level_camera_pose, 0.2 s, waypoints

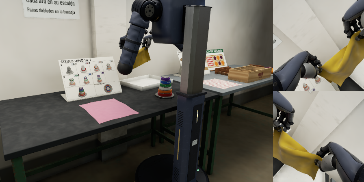R 71 126 1646, -24 94 24, -65 -34 68, 0, tips 17 43 122, 22 58 126, 4 58 125, -12 51 121, -28 53 109. L -75 127 1540, -16 94 30, 44 34 -83, 0, tips 16 -46 123, 22 -59 125, 4 -56 125, -12 -53 122, -27 -54 109. Base. Camera 453, 0 28 96, 100 -1 0
R518532662476594524435466568000t500500500i500500500m500500500r500500500l500500500 L481532635484594530544534417000t500500500i500500500m500500500r500500500l500500500 B500500500

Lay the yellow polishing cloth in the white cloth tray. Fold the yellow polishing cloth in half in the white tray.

Rt500513495i498489496m500495497 Lt502483492i499510496m501505498 B500500501
